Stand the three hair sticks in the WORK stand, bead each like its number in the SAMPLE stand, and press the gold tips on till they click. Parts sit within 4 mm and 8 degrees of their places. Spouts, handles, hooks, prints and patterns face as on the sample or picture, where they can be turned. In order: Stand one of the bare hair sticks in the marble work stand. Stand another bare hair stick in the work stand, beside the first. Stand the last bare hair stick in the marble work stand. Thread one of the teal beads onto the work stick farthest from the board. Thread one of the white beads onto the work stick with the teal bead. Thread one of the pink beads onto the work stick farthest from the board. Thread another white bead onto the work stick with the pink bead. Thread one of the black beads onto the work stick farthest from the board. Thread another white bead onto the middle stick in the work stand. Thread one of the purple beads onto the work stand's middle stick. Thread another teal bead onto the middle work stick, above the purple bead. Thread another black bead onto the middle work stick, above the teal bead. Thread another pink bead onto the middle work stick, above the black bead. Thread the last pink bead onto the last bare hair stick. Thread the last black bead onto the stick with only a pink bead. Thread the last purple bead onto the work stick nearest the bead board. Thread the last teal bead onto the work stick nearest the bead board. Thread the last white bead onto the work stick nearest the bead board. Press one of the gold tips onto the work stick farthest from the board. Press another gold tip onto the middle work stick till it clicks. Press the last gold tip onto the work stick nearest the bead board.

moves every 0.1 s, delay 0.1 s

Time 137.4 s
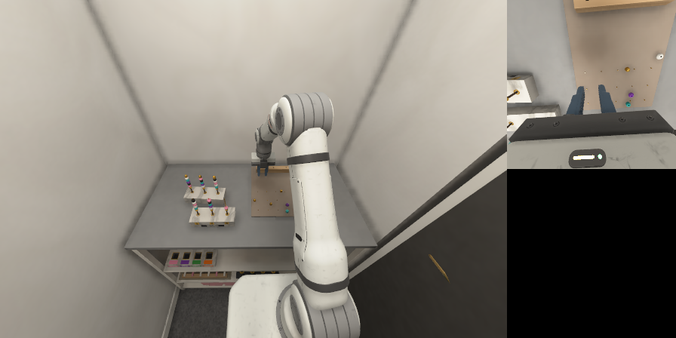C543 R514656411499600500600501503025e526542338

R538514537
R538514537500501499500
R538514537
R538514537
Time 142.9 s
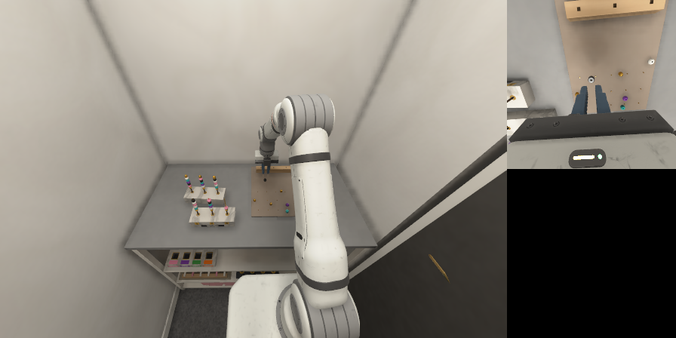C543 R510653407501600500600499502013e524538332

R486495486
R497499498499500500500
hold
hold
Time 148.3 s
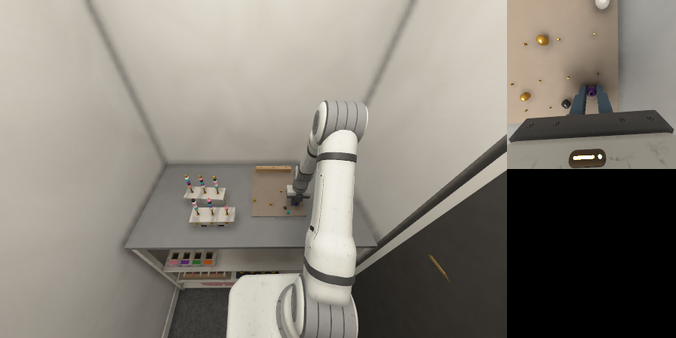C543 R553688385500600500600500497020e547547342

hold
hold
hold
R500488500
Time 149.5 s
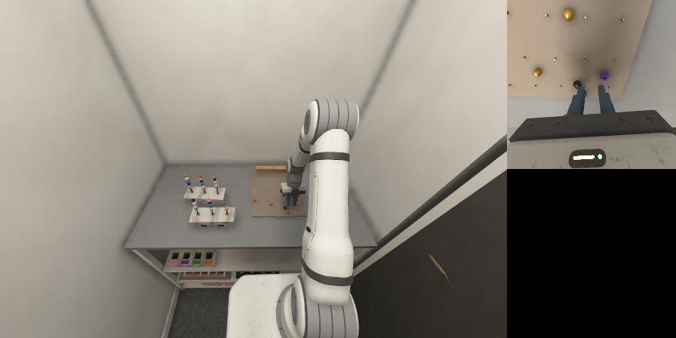C543 R546681379505597475598499519023e541547343

R491500492486489497500
R493499493486489496500
R494498496486489495500
R494497498486489495500
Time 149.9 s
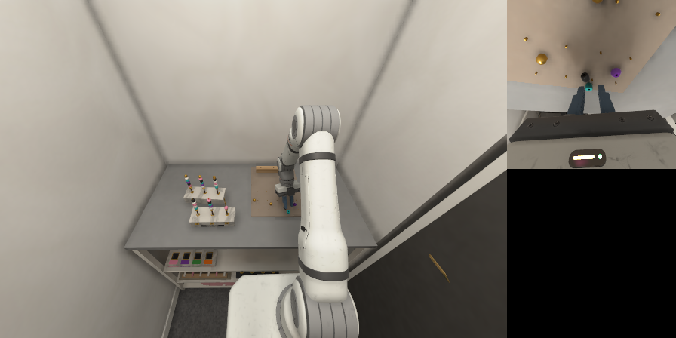C543 R543681376516589458594499535023e535552348

R495496499486490495500
R497495501486490494500
R498494504486490493500
R498493505486491492500
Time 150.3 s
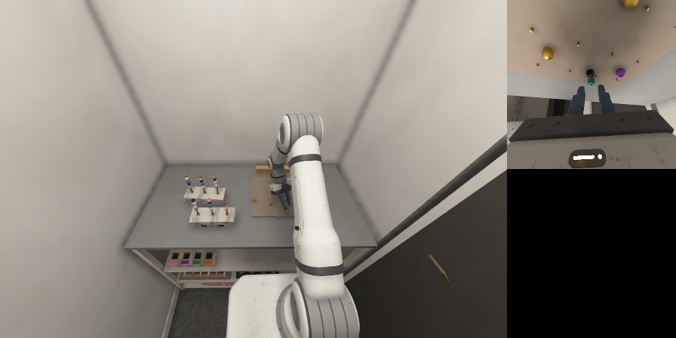C543 R541679377531577444587500549023e529560353

R498493505488492492500
R499495504492495495500
hold
hold
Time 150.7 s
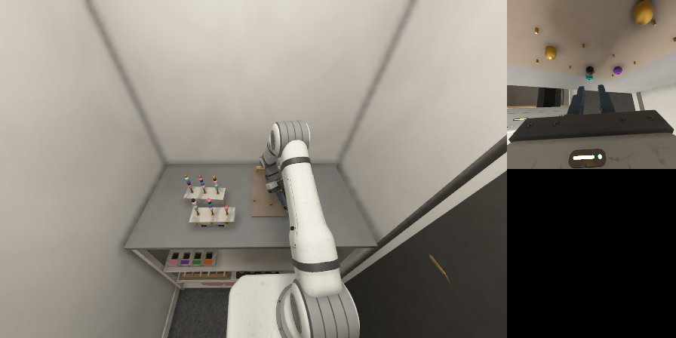C543 R540677379541567438583500555023e525566356

hold
R500508499
R500515498
R501518499
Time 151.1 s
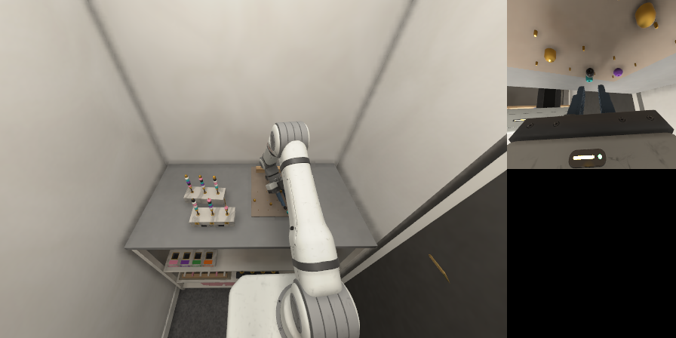C543 R540680378541567438584500555023e525568357

R500517500
R500514500
R500510499
R500506499
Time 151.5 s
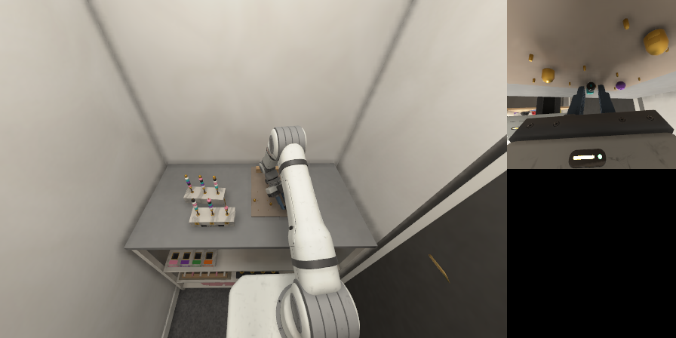C543 R541686378541567438584500555023e525572359

R500502500
hold
R500500500500500500489
hold
hold
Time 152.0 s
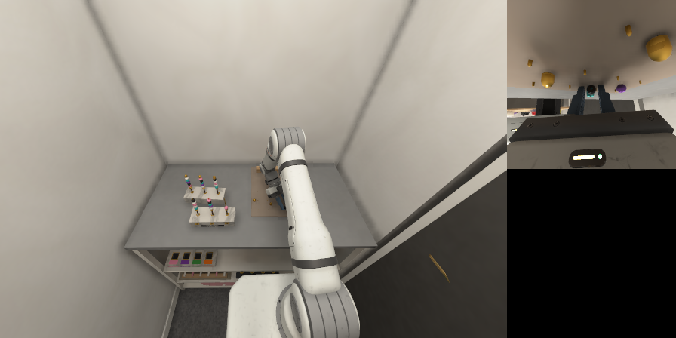C543 R541686378541567438584500555022e525573360

hold
hold
hold
R500489500
R498479499501500501500
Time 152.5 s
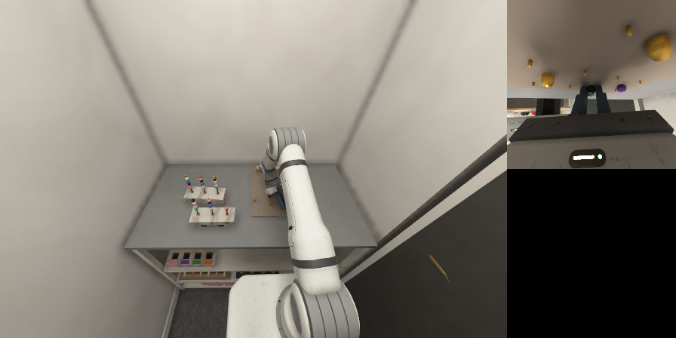C543 R541686378541567438584500555014e525571359

R493481494500500507500
R487491489499500513500
R484500488499500516500
R483503488499500518500
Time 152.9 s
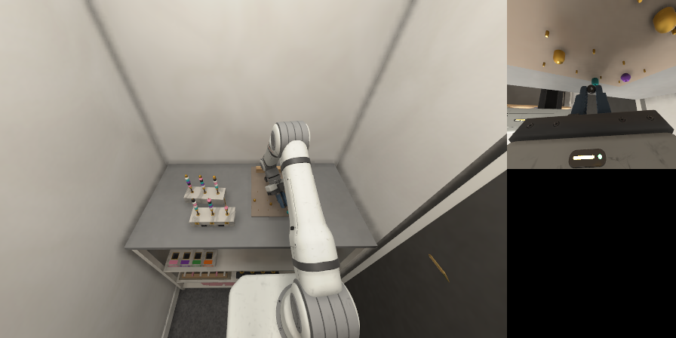C543 R537680375532571438583510555014e526564355

R482503487499501519500
R482503488500501519500
R483503490501501518500
R483502492503501518500
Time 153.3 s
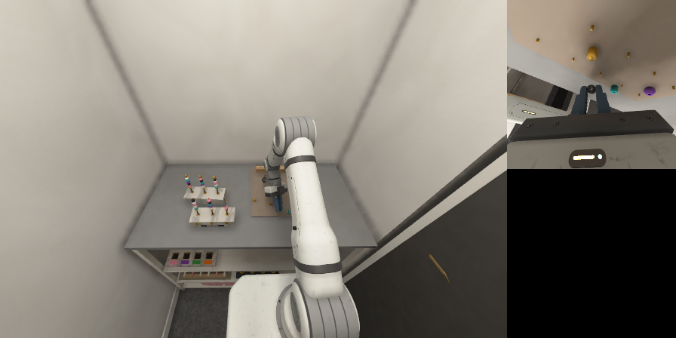C543 R529681370512577437577533554014e529560353

R483501494505501518500
R482500495506501518500
R482500497506501518500
R483500498506501518500
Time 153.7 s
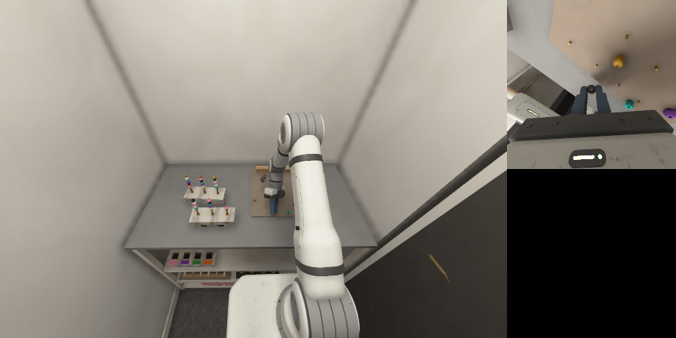C543 R522682368490581443567548556014e532556351

R484499500508502516500
R486499502511503515500
R488498505512503514500
R490498507513502513500
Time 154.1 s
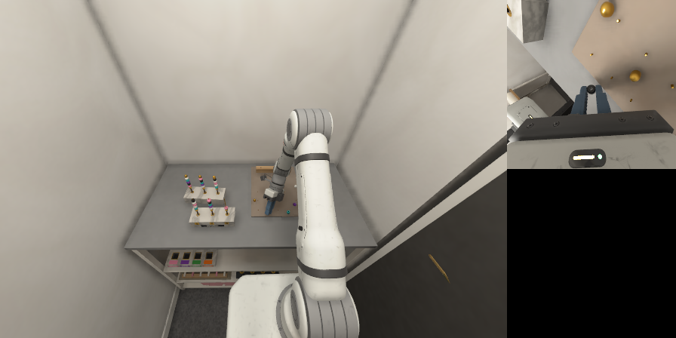C543 R515682368469583454556555562014e536552348

R492497510514503511500
R495497513515504510500
R500497514516504508500
R505497514517504506500
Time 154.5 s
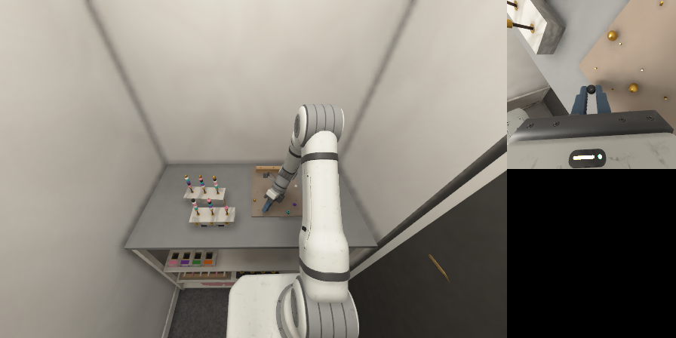C543 R512681373454585473551550570014e539548345

R509497514517504503500
R514498514517505501500
R518498514517505499500
R523498512517505497500
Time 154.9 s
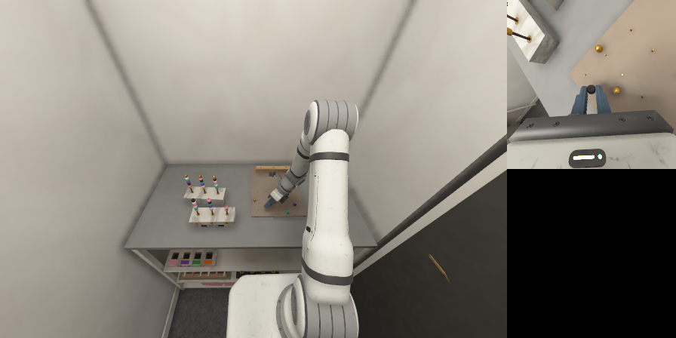C543 R517680379449586498554533577014e544544340

R529499509515506493500
R534500508513506491500
R536502506511506489500
R535504504510505490500
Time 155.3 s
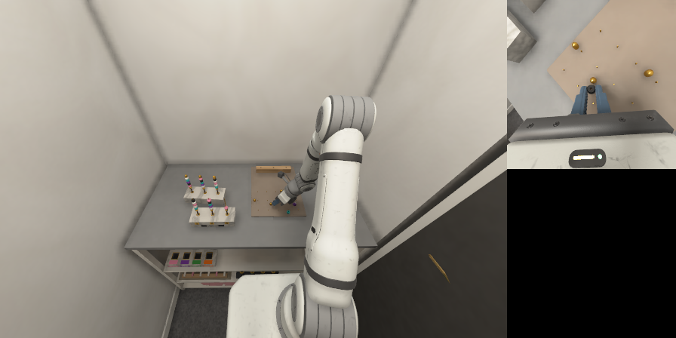C543 R529680383459589521563511577014e549541336

R524511501506503493500
R510517500
R502517501
R500512500500500500510
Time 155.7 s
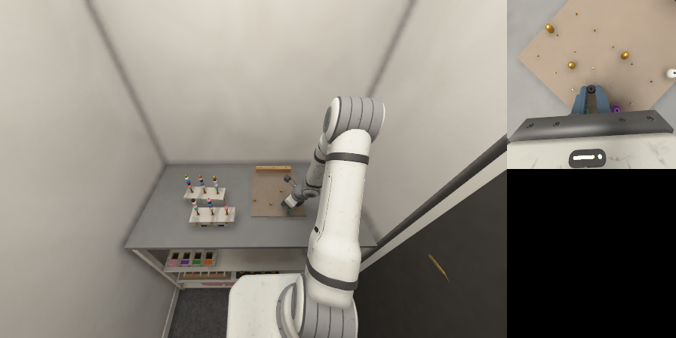C543 R538685384467590529566500575014e552544339

hold
hold
hold
hold
